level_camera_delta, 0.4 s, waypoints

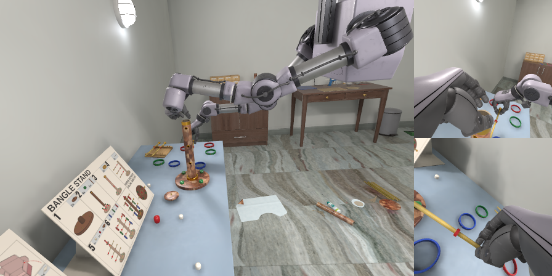R -118 502 1243, 0 100 0, -100 0 0, 3, tips 15 38 124, 21 56 126, 5 56 125, -12 43 55, -28 40 51. L -118 272 1009, 39 72 58, 68 20 -70, 23, tips 15 -28 124, 22 -66 125, 5 -66 126, -11 -40 66, -27 -38 60. Base. Camera 1380, -3 36 93, 100 7 0

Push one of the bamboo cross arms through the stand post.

R500500489498501500497t502514495i499491496m500493497r500499501l500500500 L500513499500500500499t500500500i500499500m500500500r500500500l500500499 B500500500
